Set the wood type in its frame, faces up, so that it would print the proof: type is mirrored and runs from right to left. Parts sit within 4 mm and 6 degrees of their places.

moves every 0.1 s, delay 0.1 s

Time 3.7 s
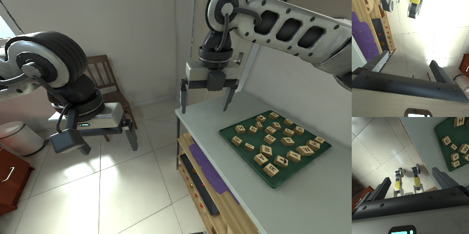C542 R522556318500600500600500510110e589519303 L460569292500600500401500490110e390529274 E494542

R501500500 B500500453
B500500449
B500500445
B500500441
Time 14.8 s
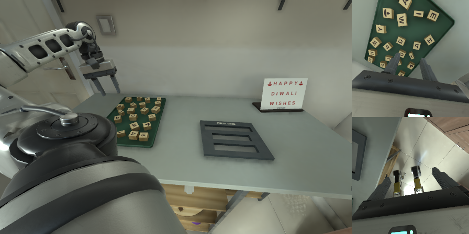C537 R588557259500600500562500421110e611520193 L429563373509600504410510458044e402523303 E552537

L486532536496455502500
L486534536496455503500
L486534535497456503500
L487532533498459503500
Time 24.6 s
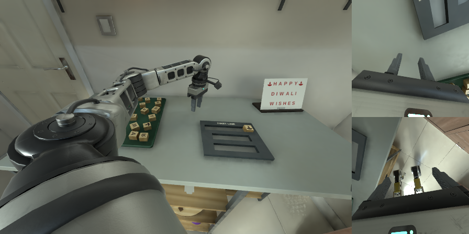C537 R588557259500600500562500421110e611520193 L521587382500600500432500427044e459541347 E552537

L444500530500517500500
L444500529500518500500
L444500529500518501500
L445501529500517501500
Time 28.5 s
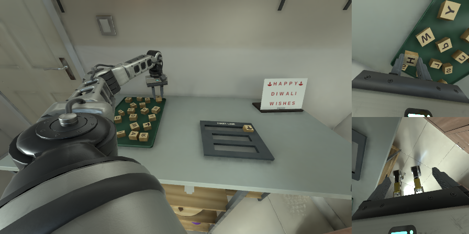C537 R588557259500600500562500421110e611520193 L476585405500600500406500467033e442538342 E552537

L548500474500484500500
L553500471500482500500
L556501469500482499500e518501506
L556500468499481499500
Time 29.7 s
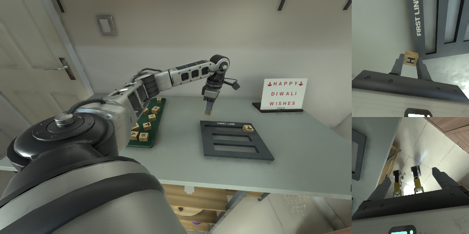C537 R588557259500600500562500421110e611520193 L545585367499600500457499410033e477543347 E552537

L554502470500482499500
L551503472501483500500
L541506477501487500500
L529507484500491499500
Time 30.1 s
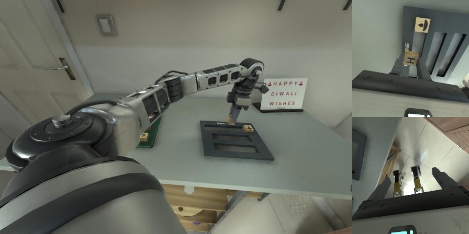C537 R588558259500600500562500421110e611520193 L571586353499600500485500401033e503543339 E552537

L515506492500494499500
L506504496
L502502499
hold
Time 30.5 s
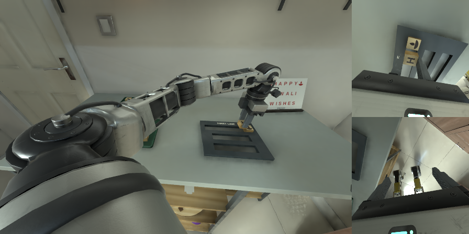C537 R588557259500600500562500421110e611520193 L577588350500600500492500400033e506544337 E552537

hold
hold
L499502500
L499504500500500501500
L499508500
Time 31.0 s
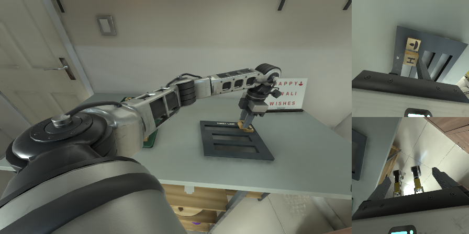C537 R588557259500600500562500421110e611520193 L576589350500600500492500400033e506544337 E552537

L499510500
L500510500
L501509500
L502508500
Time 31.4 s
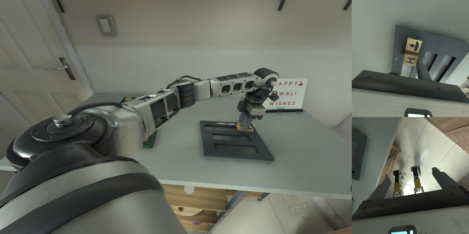C537 R588557259500600500562500421110e611520193 L576592350499600500492500400033e506545337 E552537

L501506500
L501504500
L501503500
hold
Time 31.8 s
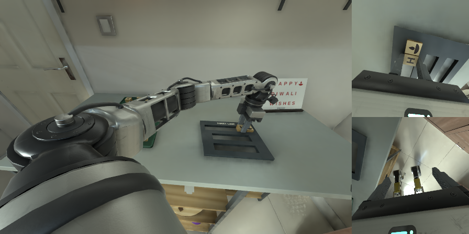C537 R588557259500600500562500421110e611520193 L577595350499600500492500400033e507546336 E552537

hold
L500501500500500500511
hold
hold
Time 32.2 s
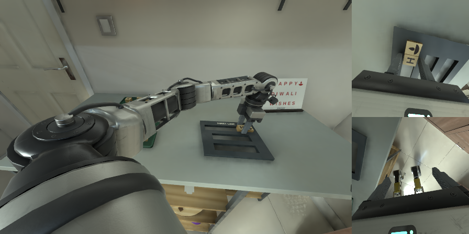C537 R588558259500600500562500421110e611520193 L577595349499600500492500400044e507547336 E552537

L500500500
L500499500
L500496500
L500488500
L499478501
L494477504500499500500
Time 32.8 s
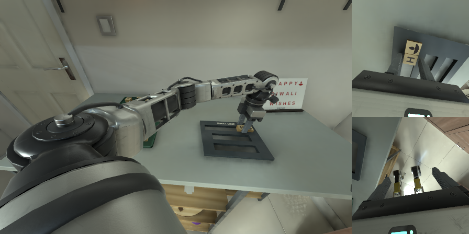C537 R588557259500600500562500421110e611520193 L577592349499600500492500400044e507544337 E552537

L486485508
L474493515500498500500
L462498522501496500500
L454500526501495500500
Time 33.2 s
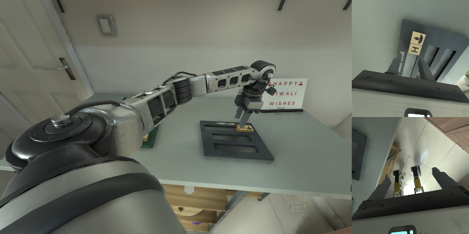C537 R588558259500600500562500421110e611520193 L569586354500600501495501400044e496543342 E552537

L450500528501495501500
L449500529501495501500
L448500530500495500500
L448501530500495500500
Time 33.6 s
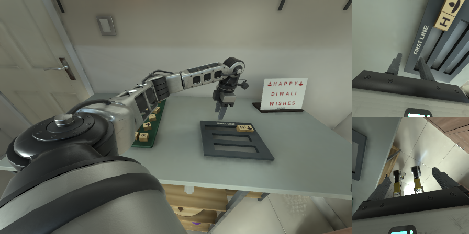C537 R588557259500600500562500421110e611520193 L547586367499600502503503400044e476544347 E552537

L449500529501495501500
L449500529501496501500
L449500529501496500500
L449500529501495500500
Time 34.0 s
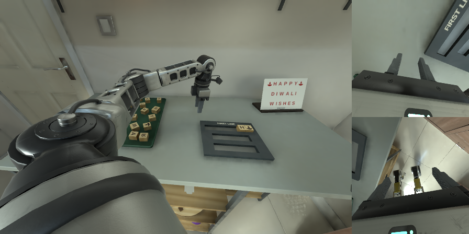C537 R588558259500600500562500421110e611520193 L524586380499600503509504401044e459542347 E552537

L449500529501495501500
L448500530501495501500
L448500530502495500500
L449500529502495500500
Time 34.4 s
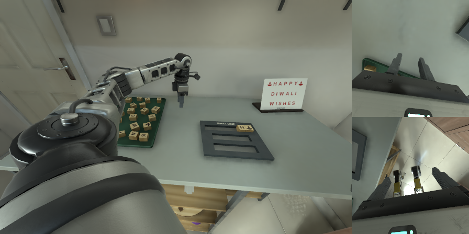C537 R588557259500600500562500421110e611520193 L501586392498600505517505402044e446540344 E552537

L449500529501495500500
L449500530501495500500
L449500529501495500500
L449501528502495500500
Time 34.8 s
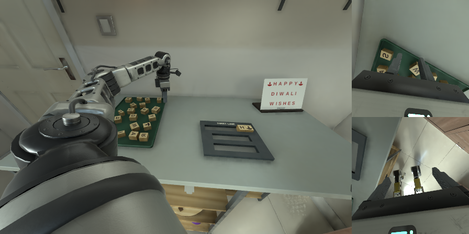C537 R588557259500600500562500421110e611520193 L482586404498600506524506403044e441539342 E552537

L451502528502495500500
L458503525501496501500
L469505519501497501500
L481506512
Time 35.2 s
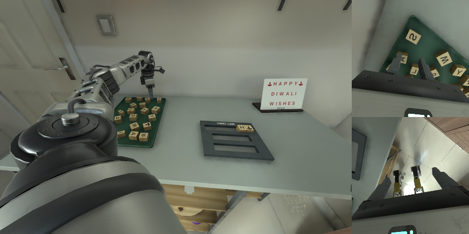C537 R588557259500600500562500421110e611520193 L459587416497600507531508405044e443539343 E552537

L491505506
L497503502
hold
hold
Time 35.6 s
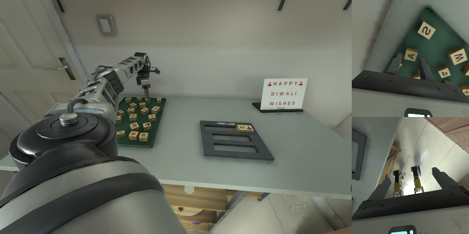C537 R588557259500600500562500421110e611520193 L455589419497600508531509405044e444539343 E552537

hold
L499506500
L499512500
L499516499
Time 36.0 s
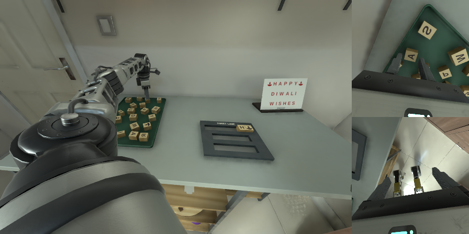C537 R588557259500600500562500421110e611520193 L455591419497600508532509406044e444539343 E552537

L500515499
L500510500
L501504501500500500476
L500501500
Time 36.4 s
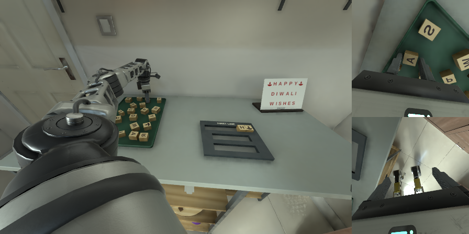C537 R588557259500600500562500421110e611520193 L455596418497600508532509406042e444541343 E552537

hold
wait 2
L500499500
hold
L500496500
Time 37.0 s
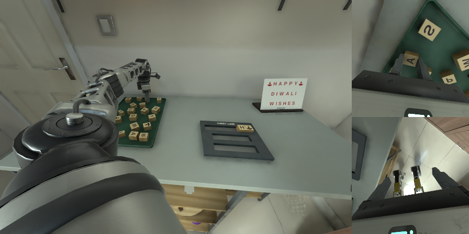C537 R588557259500600500562500421110e611520193 L455596418497600508532509406033e444541343 E552537

L500492500
L500482500
L501474500
L505477497
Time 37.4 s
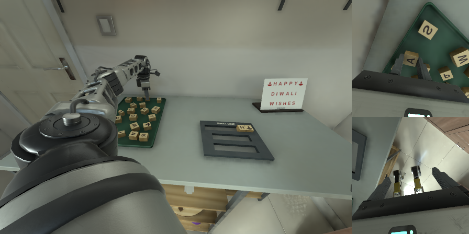C537 R588557259500600500562500421110e611520193 L455589418497600508532509406033e444539343 E552537

L511485493500501500500
L522493487500502500500
L533498480500503500500
L542500474499504500500
